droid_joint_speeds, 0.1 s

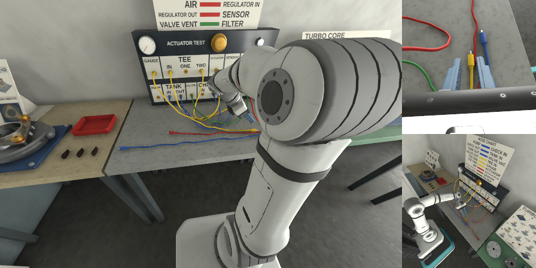R joints -1 3 113 -45 76 114, 451 -147 918, -8 -69 -72, -99 11 1, 23. Torso joints 242. Base. Camera 5 139 1278, 72 -10 -69, -14 -99 0

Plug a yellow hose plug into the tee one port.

[0.07, 0.03, 0.09, -0.04, -0.12, 0.06, 0.79, 0.000, 0.000, 0.000, 0.00]
